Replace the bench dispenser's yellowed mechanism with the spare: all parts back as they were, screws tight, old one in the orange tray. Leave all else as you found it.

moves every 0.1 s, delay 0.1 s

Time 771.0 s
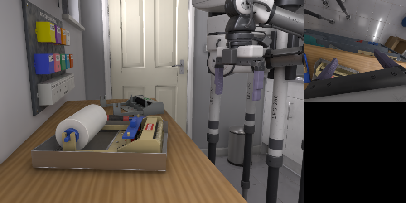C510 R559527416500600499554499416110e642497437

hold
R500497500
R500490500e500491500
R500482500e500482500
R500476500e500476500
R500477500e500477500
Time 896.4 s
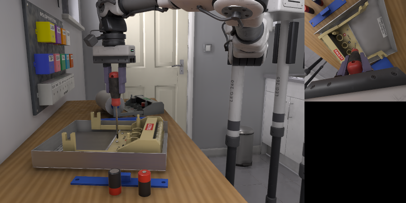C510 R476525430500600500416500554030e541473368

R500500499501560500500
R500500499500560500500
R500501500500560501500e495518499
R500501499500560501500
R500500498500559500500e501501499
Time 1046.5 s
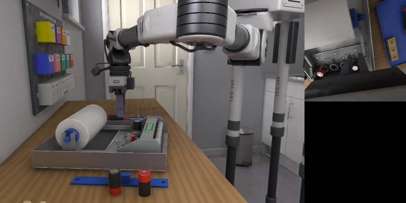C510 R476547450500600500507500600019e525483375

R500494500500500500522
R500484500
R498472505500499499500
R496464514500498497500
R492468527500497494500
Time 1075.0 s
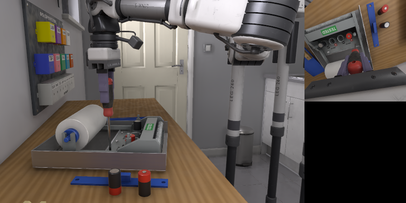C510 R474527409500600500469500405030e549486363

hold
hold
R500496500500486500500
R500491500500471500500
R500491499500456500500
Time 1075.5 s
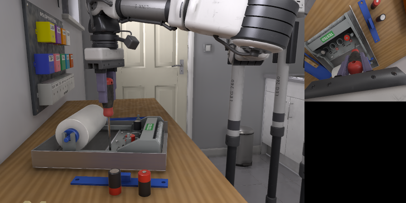C510 R474526408500600500475500403030e550485363

R500496499500447499500
R500500499500441499500
R500500499500440499500
R500500499500440500500
R501500499500440500500
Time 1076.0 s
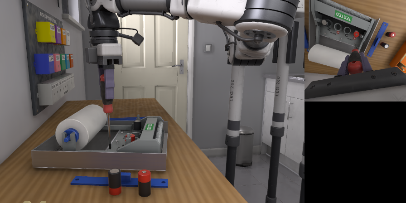C510 R473525408500600500565500424030e551478364

R501501499500440500500
R501501499500440499500
R501500500500440499500
R501500501500440500500
R501500500499440500500
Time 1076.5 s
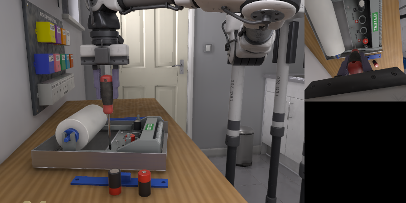C510 R474525408500600500598500519030e553470365

R501500500500440500500
R501500500500440500500
R501500501500440500500e501498500
R501500501500440499500
R500501501500440499500e498504499
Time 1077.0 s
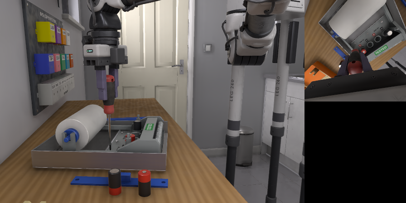C510 R474525408500600500532500595030e554465366

R500500501500440499500e499502500
R500500501500440500500e499502500
R499500501499440500500e499503499
R499500501499440500500
R499501501500440499500e498501500
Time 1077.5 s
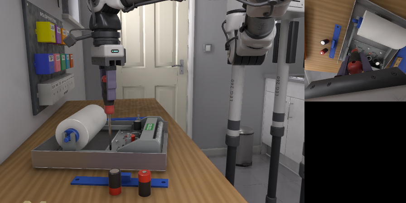C510 R474526409500600500434500575030e554465366

R500500500500444500500e499502500
R500500500500464500500
R500500500500485500500
hold
hold
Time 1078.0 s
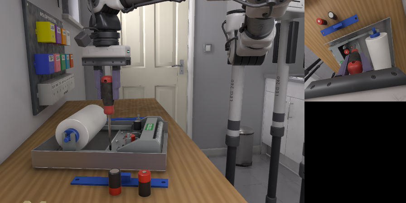C510 R474526409500600500402500520030e554465366

R499501501
R499502501
R499504501
R500505500500502500500
R500504500500511500500
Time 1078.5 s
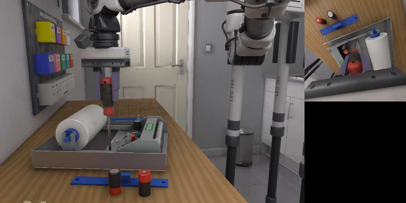C510 R474527409500600500402500521031e553466366

R500502500500524500500
R500502500500540500500
R501502499501553500500
R501502499501560501500
R501502499501561501500
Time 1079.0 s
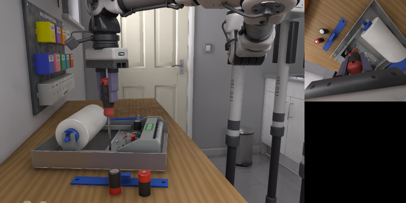C510 R474527409500600500440500580030e553472365

R500502499500561500500
R500502499500561500500
R500502499500561500500
R500502499500561500500
R499502499500561500500e496517498
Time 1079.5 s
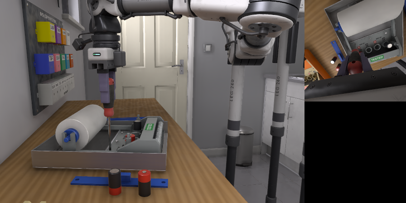C510 R474527408500600500540500592030e551479363

R499502499500562500500
R499502499500562501500
R499502499500561501500
R499502499500561501500e501499500
R499502499500561500500e502494500
